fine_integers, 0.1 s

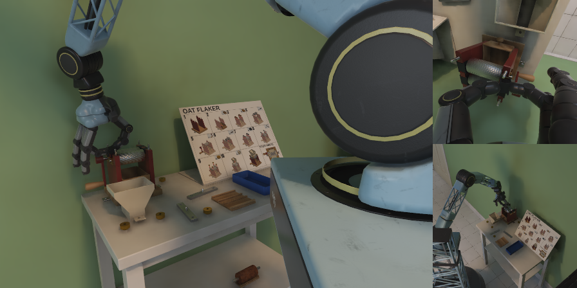R 616 -509 960, -4 -31 -95, 67 70 -25, 15, tips 0 -21 157, 30 95 176, 0 17 160, -30 98 175. Base. Camera 216 295 1155, 9 -97 -22, -100 -9 -4
61646,-50855,96022,10918,28267,-4651,1504,0,-2111,15718,3034,9482,17600,0,1722,15971,-3034,9795,17534,0,0,0

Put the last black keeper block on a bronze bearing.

61768,-50977,95557,11081,28171,-4582,18,0,-765,15007,3034,9450,17613,0,-497,14657,-3034,9760,17552,-6,-2,-1
